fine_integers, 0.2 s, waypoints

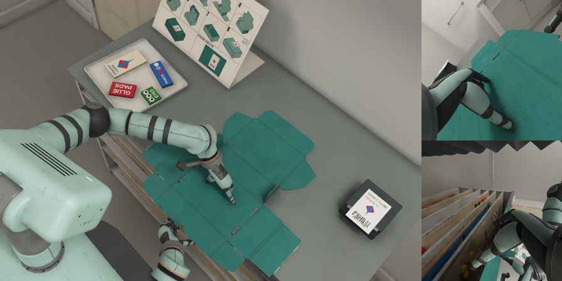R 321 0 -10, 71 1 -71, -1 100 1, 60, tips 13 -10 103, 13 87 104, 5 37 62. L 483 3 10, 0 0 -100, -9 100 0, 62, tips 13 12 103, 13 -90 104, 5 -37 63. Base. Camera 77 -314 1110, 39 36 -85, 72 -69 4
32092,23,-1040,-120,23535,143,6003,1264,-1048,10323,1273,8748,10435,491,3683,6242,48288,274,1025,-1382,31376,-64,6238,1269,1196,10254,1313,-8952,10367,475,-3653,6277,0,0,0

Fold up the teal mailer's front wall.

32582,14,827,-119,23555,138,6005,1247,-1007,10366,1276,8890,10381,489,3684,6252,48280,287,266,-1417,31398,-184,4758,1378,405,10461,1313,-9052,10267,473,-3658,6278,15,-4,-1
